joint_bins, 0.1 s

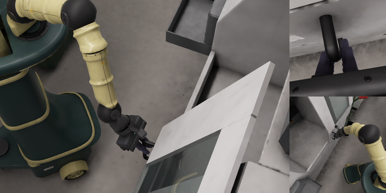R joints 61 49 -20 100 -88 -28 -109, 286 -582 1028, 39 -39 -83, -71 -71 0, 14. Torso joints 813. Camera 83 -1139 2516, 16 44 -88, 93 -37 -2

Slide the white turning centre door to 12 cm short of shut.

122 125 130 135 140 133 120 0 128
